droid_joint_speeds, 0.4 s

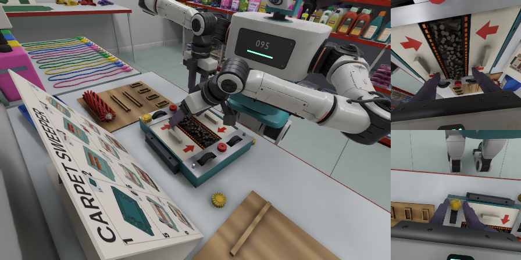R joints 113 41 -100 128 -73 84 -85, 324 -134 64, 1 0 -100, 17 99 0, 46. L joints 84 22 -80 91 -76 68 -34, 444 -79 62, -10 -58 -81, 99 -17 0, 100. Torso joints 230. Base. Camera 821 239 428, -62 -45 -65, -64 77 8

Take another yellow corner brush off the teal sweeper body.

[0.00, -0.01, 0.00, -0.02, 0.01, 0.01, 0.00, 1.00, 0.00, 0.00, 0.00, 0.00, 0.00, 0.00, 0.00, 0.22, 0.000, 0.000, 0.000, 0.000]
